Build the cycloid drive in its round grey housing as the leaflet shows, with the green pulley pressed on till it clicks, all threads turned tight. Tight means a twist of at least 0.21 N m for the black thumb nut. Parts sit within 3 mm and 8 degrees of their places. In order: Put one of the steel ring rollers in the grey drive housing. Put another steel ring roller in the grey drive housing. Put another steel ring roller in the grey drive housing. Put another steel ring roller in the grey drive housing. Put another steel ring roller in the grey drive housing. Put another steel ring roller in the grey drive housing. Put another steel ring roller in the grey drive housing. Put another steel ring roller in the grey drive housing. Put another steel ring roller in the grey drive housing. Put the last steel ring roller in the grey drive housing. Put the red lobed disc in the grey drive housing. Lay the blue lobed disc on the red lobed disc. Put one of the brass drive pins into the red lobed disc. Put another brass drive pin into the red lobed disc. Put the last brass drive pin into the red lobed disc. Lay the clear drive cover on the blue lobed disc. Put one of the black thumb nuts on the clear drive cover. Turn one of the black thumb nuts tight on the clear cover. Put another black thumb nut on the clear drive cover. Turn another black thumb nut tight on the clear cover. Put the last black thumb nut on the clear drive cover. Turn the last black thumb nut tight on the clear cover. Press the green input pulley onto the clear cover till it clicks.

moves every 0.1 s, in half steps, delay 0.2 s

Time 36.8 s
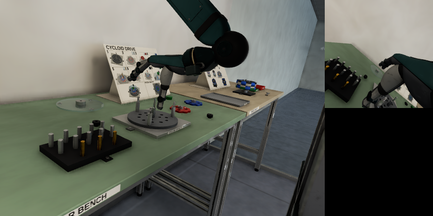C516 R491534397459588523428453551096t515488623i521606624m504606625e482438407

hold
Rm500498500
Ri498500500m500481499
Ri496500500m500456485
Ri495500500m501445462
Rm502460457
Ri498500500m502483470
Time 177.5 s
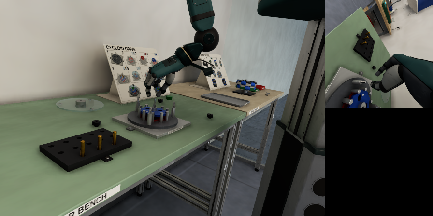C516 R494542434478590536411496455009t515529625i516564625m506543574e507409429

B531498432
B528498439
B523499450
R502498498 B517499464
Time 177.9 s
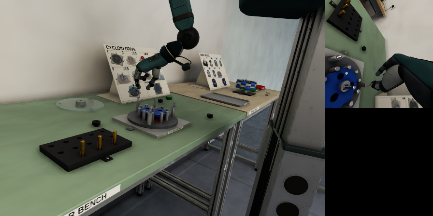C516 R484543460486590540403496475009t515529625i516564625m506543574e496409453

B511499477
B505500490
R500500498
hold
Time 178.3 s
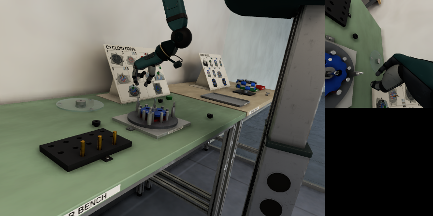C516 R482542472490591541401496484009t515529625i516564625m506543574e491409467

hold
R500500500
hold
hold
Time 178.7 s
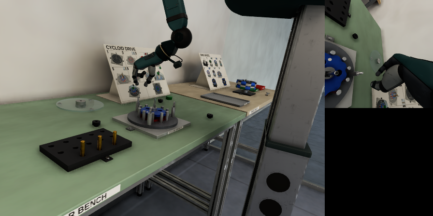C516 R482542472490591541401496484009t515529625i516564625m506543574e491409467

R498502484502494500500
R497508465502488500500
R494514439504478501500
R494518414506470501500
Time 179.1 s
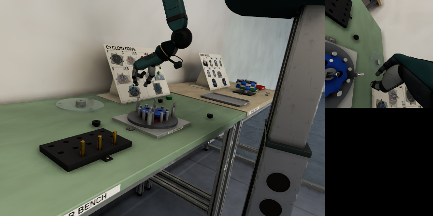C516 R481543470489590541402496481009t515529625i516564625m506543574e491410466

R491518402506464501500
R492520400506464503500
R490520400506464503500
R492520398504464503500
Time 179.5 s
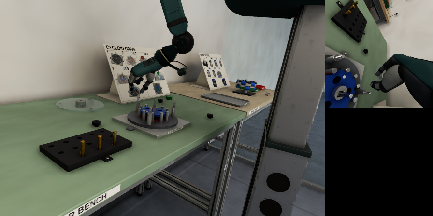C516 R480546455480589542407497462009t515529625i516564625m506543574e487415452

R492520396504464503500
R492522394504462503500
R491522392505462505500
R493522392503464505500
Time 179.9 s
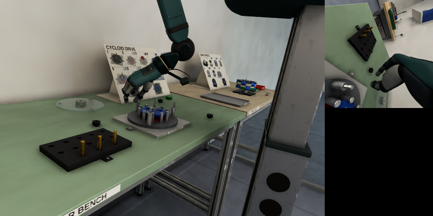C516 R477551431466586537423497436009t515529625i516564625m506543574e486420432

R491520390503464505500
R491522390503466505500
R492524394503468505500
R495526406503472505500
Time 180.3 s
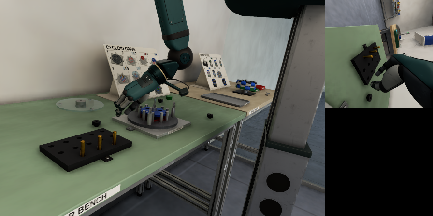C516 R474556408454583530443498418009t515529625i516564625m506543574e490424412

R498530441502484502500
R501532476
R503520494
R502506498
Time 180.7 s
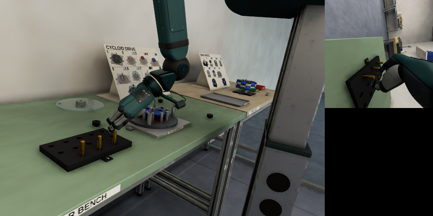C516 R473562392447582524457499410009t515529625i516564625m506543574e495429400

R502500498500500500500
R500500498
R500500500
hold
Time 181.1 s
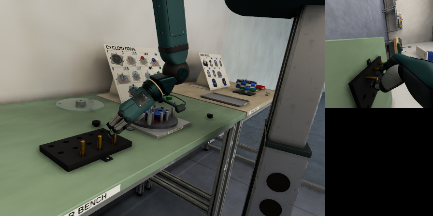C516 R473564392447582523457498410009t515529625i516564625m506543574e496432399

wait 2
R502500500
R502500502t500506500i500496500
R502500502
Rt500506500i500496500
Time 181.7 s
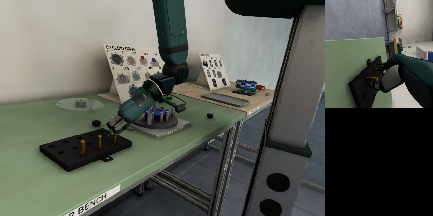C516 R473564392447582523457498410009t515529625i516564625m506543574e496432399

Rt500505500i500496500
Rt500505500i500496500
Rt500502500
Rt501504498i501496498
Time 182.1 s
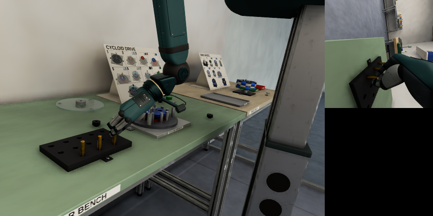C516 R474564392447582523457498410001t515535625i516560625m506543574e496432399

Rt501508497i501493497m500500497
Rt501511496i502490497
Rm500500497
Rm500500497
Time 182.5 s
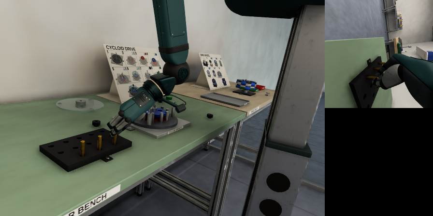C516 R474564392447582523457498410000t515537625i516558625m506543574e496432399

Rm500500497
Rm500500497
R500498500
R500482500i501491496m500500497
R503466506
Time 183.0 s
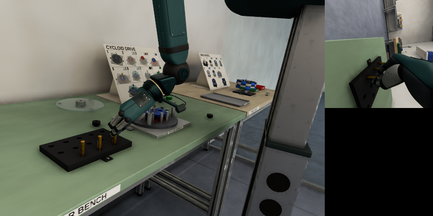C516 R474564392447582523457498410000t515538624i516557626m507544568e496432399

R511456536500508500500
R519452567500516500500m500500497
R522458590500520500500
R524466602500524500500
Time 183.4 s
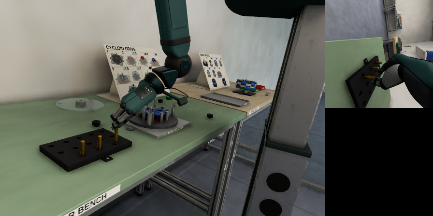C516 R475558395448582524455498410000t515538624i516557625m507544566e494426401

R526472607500528500500m500501499
R526476607500528500500
R527480609502530500500
R527484611502532500500
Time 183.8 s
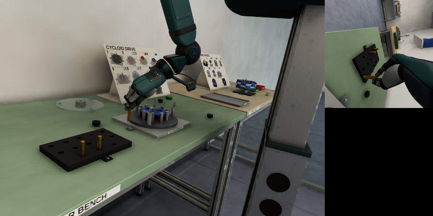C516 R480550415453582533441498420000t515538624i516558625m507544563e489422414

R527490611500536500500
R527494611500536500500
R526502607502536500500
R523510598502534500500
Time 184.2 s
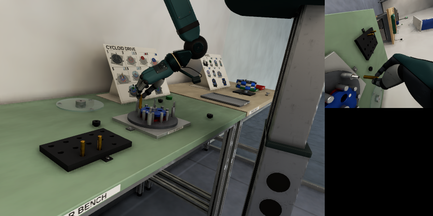C516 R486546438463582543423498436000t515538624i516558625m507545563e485422435

R515522565502522500500
R508528531502510500500
R503520510
R501508504500502500500
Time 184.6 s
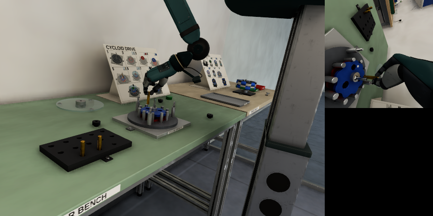C516 R491548457473582550411498455000t515538624i516558625m507545563e487426454

hold
hold
hold
hold
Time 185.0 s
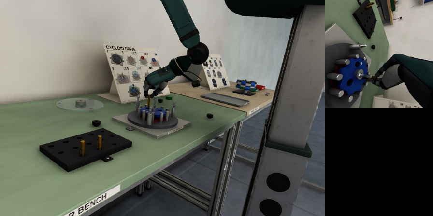C516 R492551459474582551410498457000t515538624i516558625m507545563e487429456

R500504500
R500510502
R500514502
R500516500
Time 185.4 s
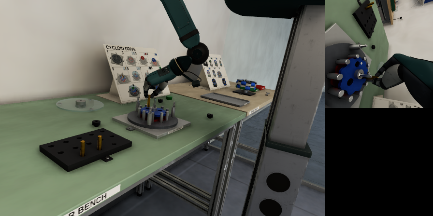C516 R492551459474582551410498457000t515538624i516558625m507545563e487429456

R500520500
R500524500
R500526500
R502524500
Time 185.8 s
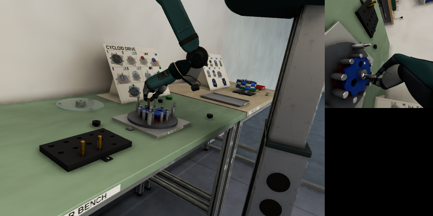C516 R492555459474582551410499457000t515538624i516558625m507545563e487433456

R502518498
R500512500
R500508500
hold
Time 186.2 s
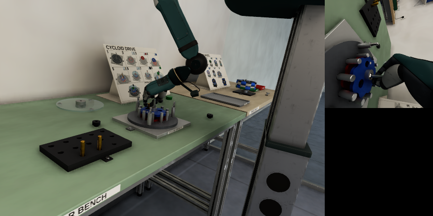C516 R492560459474582551410498457000t515538624i516557625m507545563e488437456

hold
R500498502t502508498i501493498
Rt500503499i500498499
R500496502t500499500i500501500
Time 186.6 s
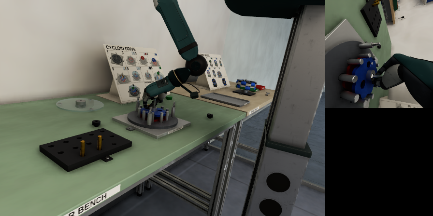C516 R492561459474582551410498457000t515537624i516557625m507545563e488438456

R500494500
R500484500t500498500i500502500
R498468498t500496500i500504500
R494448483494500499500
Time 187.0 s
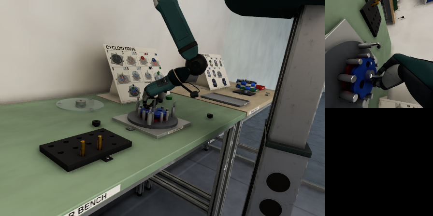C516 R492560459474582551410498457001t515536625i516559625m507545563e488438456

R487436464488498498500i500501500
R476458438482496498500t500498500m500500501
R469488417476494497500i499500500m500499505
R466506407475494494500i499501500m500499504
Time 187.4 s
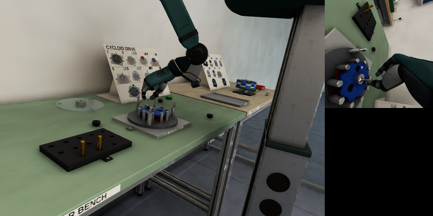C516 R490550455474584547410497456006t515532625i516562625m507545563e486427452

R465512404473496492500t501499500m500499507
R465514404473498490500i500501500
R465514404475500490500m499501504
R465514402475500490500m499500502
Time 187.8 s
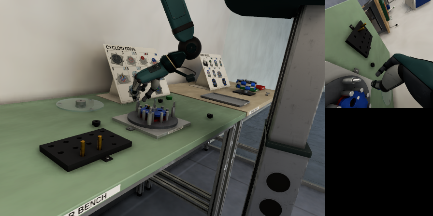C516 R483550435477593530412492454007t515531624i515563625m507543568e485421434

R465514402477502489500m500500502
R465512402478504487500m500500502
R465512402478506487500m500500502
R465514402480508485500
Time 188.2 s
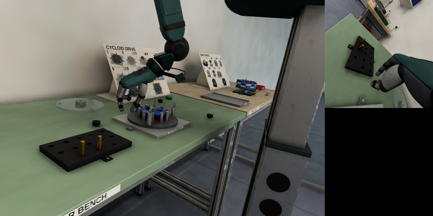C516 R476554415484598513411491456008t515530624i515564625m506543572e488418419

R465516402480508485500
R468518409482510485500
R474522424486510488500
R484526453491506493500
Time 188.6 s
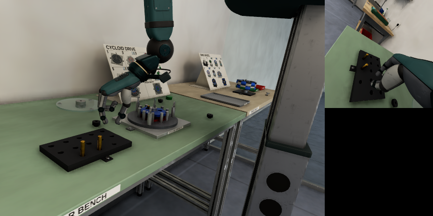C516 R469557393495600498408495462008t515530624i515564625m506543574e492418407

R494526483
R500518498
hold
hold
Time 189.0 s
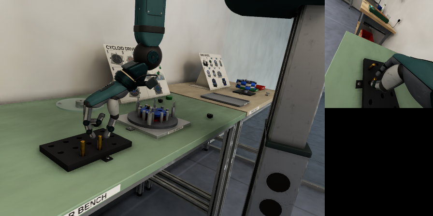C516 R465563382502600492406499467008t515530624i515564625m506543574e494423402

R502500500
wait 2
Rt500505500i500496500
hold
Rt500505500i500496500
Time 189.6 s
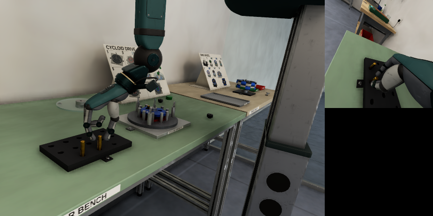C516 R465563382501600491406498467008t515530624i515564625m506543574e494424402

Rt500505500i501496500
Rt500505500i501496500
Rt499501500i500498500
Rt500503499i500497499
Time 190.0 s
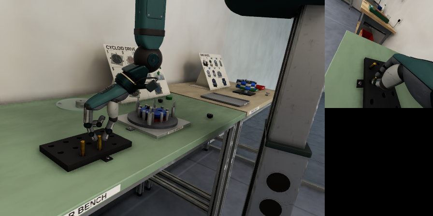C516 R465563382501600491406498467000t516536625i516559625m506543574e494424402

Rt501507497i501493497m500500498
Rt501511496i501490496m500500497
Ri501491497m500500497
R500500500m500500497
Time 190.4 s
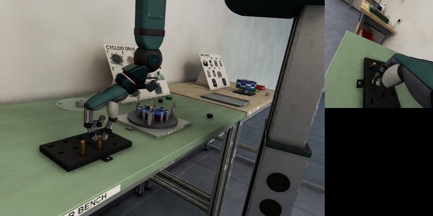C516 R465563382501600491406498467000t515537625i516558625m506543574e494424402

Rm500500497
Rm500500497
hold
Rm500500497
R500490500
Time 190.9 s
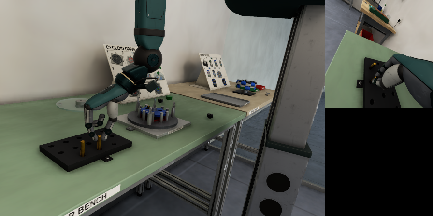C516 R465564382501600491406498467000t515538624i516558625m506544568e494424402

R500474500
R514462516500502500500m500500497
R537458541500506500500
R554464564500508500500
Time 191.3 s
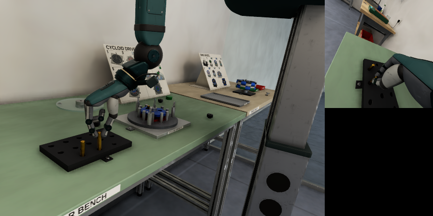C516 R465561382501600491406498467000t515538624i516558625m506544566e494421402

R564472577500512500500m500501499
R569478584500514500500
R569480586500516500500
R566482590500520500500
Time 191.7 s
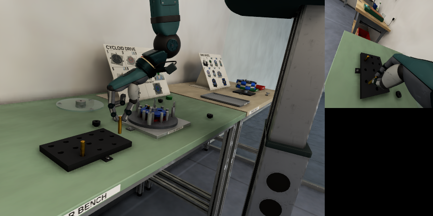C516 R477553397501600491404498474000t515538624i516558625m506544563e492414407

R564484592500522500500
R562484595500526500500
R557484597500530500500
R551488598500534498500
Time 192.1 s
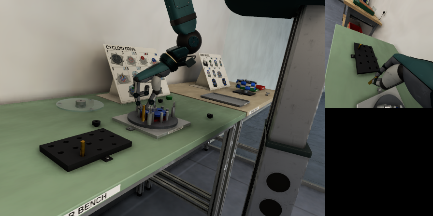C516 R491548416499600491401498489000t515538624i516558625m507545563e488415418

R541490597500536498500
R529494595502536500500
R517498593502536500500
R511502592500538500500
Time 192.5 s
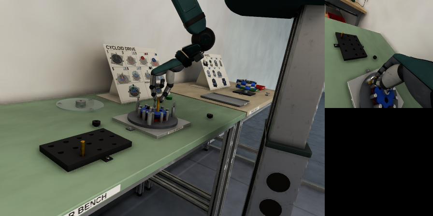C516 R501546436497600491401498514000t515538624i516558625m507545563e485418438

R508506590500536500500
R506516574502528500500
R504526543502514500500
R502526516500506500500
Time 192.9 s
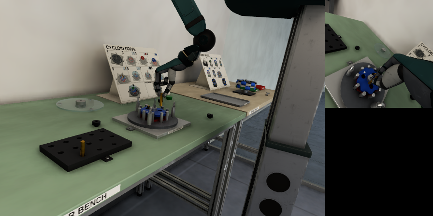C516 R503547454495600492408498540000t515538624i516558625m507545563e488420462

hold
R499502504
hold
hold
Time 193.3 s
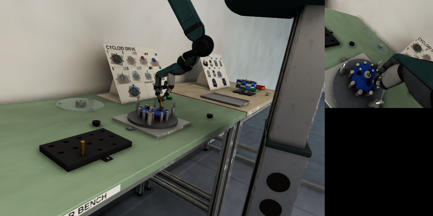C516 R503551458494600493410498544000t515538624i516558625m507545563e490424468

R500500500
hold
hold
hold
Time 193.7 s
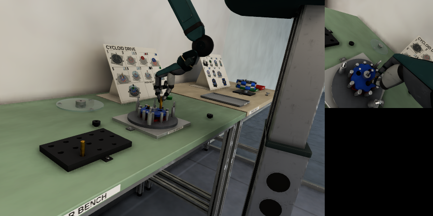C516 R503551458494600493410498544000t515538624i516558625m507545563e490423468

R503504496500498500500
R505508495
R503512496
R500516500
R500520502
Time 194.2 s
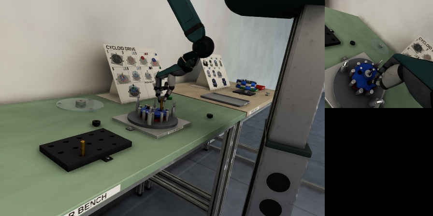C516 R504552457494600493410498544000t515538624i516558625m507545563e490425468

R502526500
R500526500
R500524500
R500518502
